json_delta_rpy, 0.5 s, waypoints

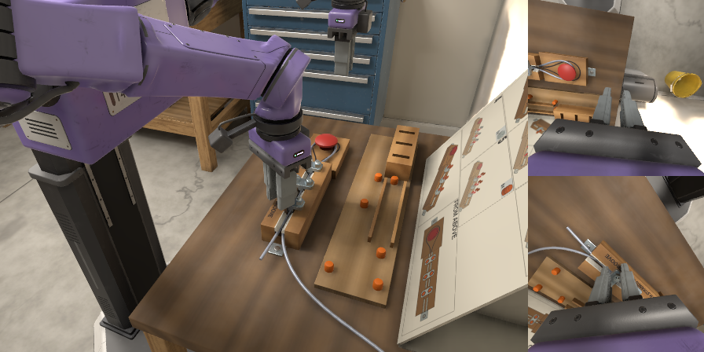R 423 -71 59, 0 0 -100, -85 53 0, 20. L 424 279 143, 0 0 -100, 1 100 0, 20. Base. Camera 623 -520 472, -36 71 -60, 91 42 -5

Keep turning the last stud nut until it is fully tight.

{"right": {"position": {"x": -5.3, "y": 6.6, "z": 0.1}, "rotation": {"roll": 0.1, "pitch": -0.1, "yaw": -43.2}, "grip": 0.00}, "left": {"position": {"x": -0.3, "y": 0.5, "z": 0.0}}}
